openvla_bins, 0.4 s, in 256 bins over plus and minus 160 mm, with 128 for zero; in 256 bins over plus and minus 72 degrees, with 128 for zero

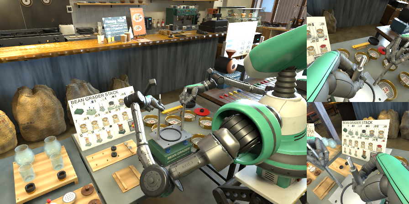R 164 0 1072, -49 83 -28, -79 -28 55, 0, tips 13 40 123, 18 51 124, 4 58 125, -10 43 56, -22 42 51. L 42 34 997, 72 50 47, 28 41 -87, 0, tips 16 -44 122, 25 -49 125, 7 -49 125, -10 -43 56, -22 -42 51. Base. Camera 790, 1 -89 -45

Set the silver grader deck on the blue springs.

127 135 131 128 128 127 0 128 128 128 128 127 127 128 128 128 128 128 128 128 128 128 127 137 132 128 128 128 0 128 128 128 128 128 128 128 128 128 128 128 128 128 128 128 128 128 128
